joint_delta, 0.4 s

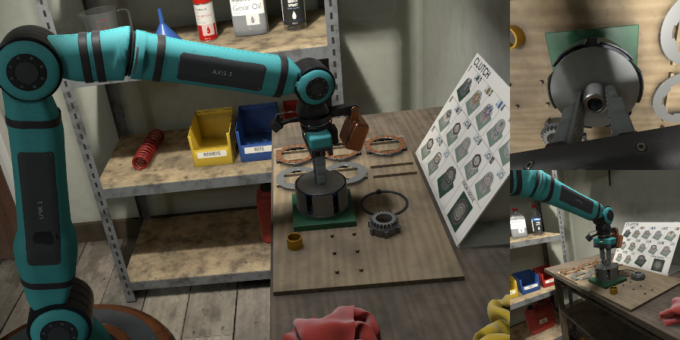R joints 0 6 104 0 70 5, 700 -1 114, 0 0 -100, 9 100 0, 25. Camera 402 -1146 793, 12 87 -48, 97 -20 -13

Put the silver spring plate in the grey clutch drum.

R500506518500475500494
